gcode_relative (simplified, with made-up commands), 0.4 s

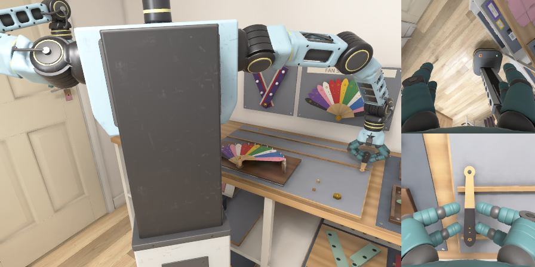R 163 -729 811, 0 0 -100, 72 69 0, 20, tips 19 -18 109, 19 18 109, -19 19 109, -19 -19 109. L 362 305 1165, 0 0 -100, 0 -100 0, 112, tips 19 66 131, 19 -66 131, -19 -66 131, -19 66 131. Base. Camera -574 8 1322, 91 -13 -40, -16 -99 -5

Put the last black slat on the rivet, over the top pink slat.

T1 G91 G1 X1.4 Y1.1 Z-8.4 A0.0 B-0.4 C0.0 S20.3
